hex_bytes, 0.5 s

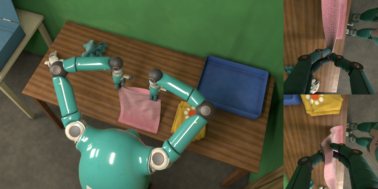R 29 1439 724, 1 100 1, -34 1 -94, 0, tips 0 -6 143, 12 6 145, -12 7 145. L -174 1439 799, 0 100 -1, -33 -1 -94, 0, tips 0 5 143, 12 -8 145, -12 -9 146. Base. Camera 1775, -3 89 46, 100 3 0

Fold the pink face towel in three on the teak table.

7F344BB487F87EA800FFF80080080080080080080080080081844EB48800800800FFF800800800800800800800800800800800800
